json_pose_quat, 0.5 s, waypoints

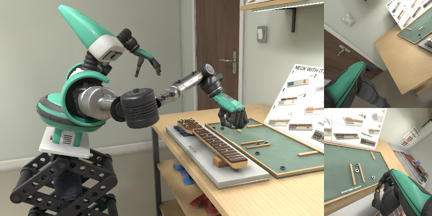R 575 -363 86, 1 -1 -100, 67 -74 1, 5, tips 18 32 107, 18 59 108, 6 45 65, -10 42 57, -22 42 52. L 403 230 224, 0 0 -100, -100 0 0, 96, tips 15 12 123, 21 -106 124, 4 -106 125, -13 -107 122, -28 -104 102. Base. Camera 88 -1277 432, 24 94 -25, 97 -26 -5
{"right": {"position": [0.575, -0.363, 0.086], "rotation": [0.006, 0.933, 0.359, 0.003], "gripper": 0.005, "thumb": [0.018, 0.032, 0.107], "index": [0.018, 0.059, 0.108], "middle": [0.006, 0.045, 0.065], "ring": [-0.010, 0.042, 0.057], "little": [-0.022, 0.042, 0.052]}, "left": {"position": [0.403, 0.230, 0.224], "rotation": [0.001, -0.708, 0.706, 0.001], "gripper": 0.096, "thumb": [0.015, 0.012, 0.123], "index": [0.021, -0.106, 0.124], "middle": [0.004, -0.106, 0.125], "ring": [-0.013, -0.107, 0.122], "little": [-0.028, -0.104, 0.102]}, "base": [0.000, 0.000, 0.000]}

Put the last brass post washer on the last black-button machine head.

{"right": {"position": [0.500, -0.172, 0.084], "rotation": [0.003, 0.902, 0.432, 0.000], "gripper": 0.000, "thumb": [0.018, 0.035, 0.104], "index": [0.019, 0.054, 0.106], "ring": [-0.011, 0.042, 0.057], "little": [-0.021, 0.041, 0.052]}}
